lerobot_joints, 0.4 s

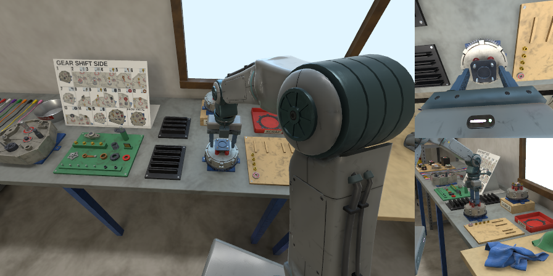R joints -37 22 -1 103 1 56 18, 450 288 102, -1 0 -100, 30 -95 0, 67. Torso joints 425. Base. Head 21 46. Camera -1 178 617, 65 24 -72, 35 -94 0
{"j1.pos": -37.2, "j2.pos": 21.9, "j3.pos": -1.0, "j4.pos": 102.9, "j5.pos": 0.6, "j6.pos": 55.5, "j7.pos": 18.5, "grip.pos": 61, "t1.pos": 425.0, "forward.pos": 0.0, "left.pos": 0.0, "turn_left.pos": 0.0, "pan.pos": 20.5, "tilt.pos": 46.3}

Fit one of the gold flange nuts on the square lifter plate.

{"j1.pos": -37.1, "j2.pos": 20.9, "j3.pos": -1.0, "j4.pos": 102.0, "j5.pos": 0.6, "j6.pos": 57.4, "j7.pos": 18.4, "grip.pos": 61, "t1.pos": 425.1, "forward.pos": 0.0, "left.pos": 0.0, "turn_left.pos": 0.0, "pan.pos": 20.4, "tilt.pos": 46.3}
